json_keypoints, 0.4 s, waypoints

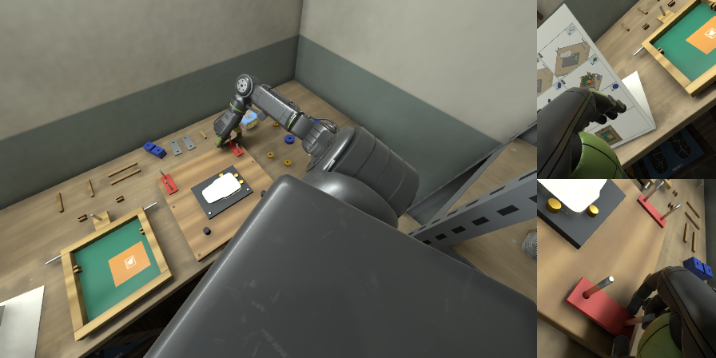R 460 -414 821, 8 -5 -100, 34 94 -2, 15, tips 18 25 107, 17 66 108, 7 45 63, -10 42 56, -22 42 51. L 331 357 969, -1 -1 -100, -91 42 0, 96, tips 15 12 123, 21 -106 124, 4 -106 125, -13 -107 122, -28 -104 102. Base. Head -57 57. Camera 59 -59 1382, 29 -45 -84, -84 -54 0
{"right": {"points": [449.6, -408.4, 940.5, 453.7, -430.7, 821.4, 465.5, -397.9, 820.8], "thumb": [17.8, 25.5, 107.0], "index": [17.3, 65.8, 108.1], "middle": [6.6, 44.7, 62.7], "ring": [-10.5, 42.0, 56.3], "little": [-21.9, 41.6, 50.7]}, "left": {"points": [331.7, 357.7, 1089.0, 278.4, 381.4, 969.2, 383.7, 332.7, 968.8], "thumb": [15.0, 12.0, 123.1], "index": [21.1, -105.7, 124.2], "middle": [4.0, -106.2, 125.3], "ring": [-12.6, -106.9, 121.5], "little": [-28.2, -104.4, 102.2]}, "base": [0.0, 0.0, 0.000], "head": [-0.999, 1.001]}

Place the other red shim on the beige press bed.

{"right": {"points": [449.3, -407.0, 935.4, 456.3, -423.4, 816.3, 463.3, -404.1, 815.8], "thumb": [17.3, 34.9, 102.9], "index": [19.5, 53.6, 103.0], "ring": [-10.7, 42.2, 56.2], "little": [-21.4, 41.6, 50.6]}, "left": {"points": [331.5, 357.6, 1089.0, 278.3, 381.4, 969.2, 383.5, 332.7, 968.9]}, "base": [0.1, 0.1, 0.000], "head": [-0.999, 0.999]}
